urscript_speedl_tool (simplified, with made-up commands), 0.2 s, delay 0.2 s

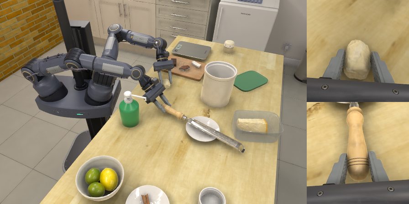R 57 791 841, 62 68 -40, -62 10 -77, 34. L 68 803 1069, 16 73 -66, -97 0 -23, 43. Camera 823, 0 67 75, 100 1 0

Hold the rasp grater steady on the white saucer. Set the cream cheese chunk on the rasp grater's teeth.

right: speedl(in_tool([0.000, 0.000, 0.000, 0.00, 0.00, 0.00]), a=5)
right: rq_move(181)
left: speedl(in_tool([0.058, 0.001, -0.049, 0.00, 0.00, 0.00]), a=5)
left: rq_move(160)
